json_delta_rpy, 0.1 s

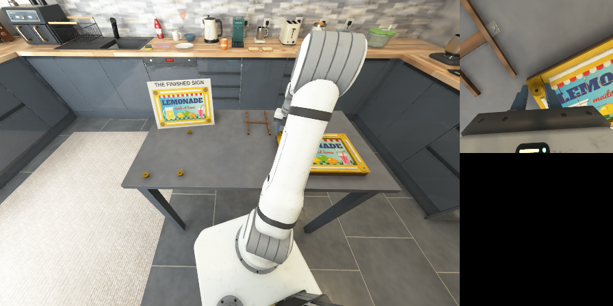R 476 -307 57, 0 0 -100, -67 -75 0, 34. Base. Head -18 50. Camera -3 126 595, 61 -20 -77, -31 -95 0

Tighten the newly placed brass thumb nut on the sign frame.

{"arm": {"position": {"x": 0.0, "y": 0.5, "z": 0.0}, "rotation": {"roll": 0.0, "pitch": 0.0, "yaw": 12.7}}}
